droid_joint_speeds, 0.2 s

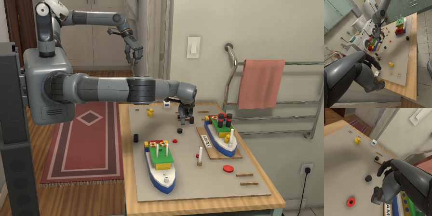R joints 86 64 -93 101 105 -34 -14, 618 -112 957, 2 -1 -100, 49 87 0, 19, tips 17 22 107, 26 71 109, 6 44 75, -13 40 66. L joints 112 106 -101 116 131 -61 -35, 499 296 1131, -2 0 -100, -50 87 1, 19, tips 16 -22 124, 26 -71 125, 6 -44 75, -13 -40 66. Torso joints 664. Base. Camera -42 -1426 1711, 35 84 -42, 93 -37 4

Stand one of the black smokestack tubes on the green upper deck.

[0.14, -0.77, -0.10, -0.76, -0.21, 0.06, 0.62, 0.81, 0.000, 0.000, 0.000, 0.000, 0.000, 0.000, 0.000, 0.000, 0.000, 0.000, 0.000, 0.000, 0.00, -0.01, 0.00, -0.02, 0.01, -0.01, -0.01, 0.80, 0.000, 0.000, 0.000, 0.000, 0.000, 0.000, 0.000, 0.000, 0.000, 0.000, 0.000, 0.000, -0.003, 0.000, 0.000, 0.00]
